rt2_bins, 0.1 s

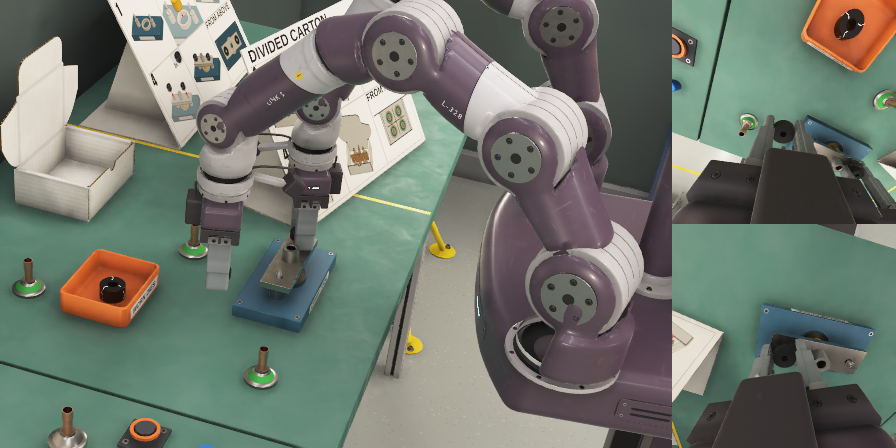R 401 -174 67, 0 0 -100, -26 96 0, 33. L 486 23 111, 0 1 -100, 15 -99 -1, 28. Base. Camera 276 1213 948, 5 -85 -52, -98 -13 12

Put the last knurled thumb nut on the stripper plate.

0 128 128 128 128 128 128 150 128 128 128 128 128 128 204 128 128 128
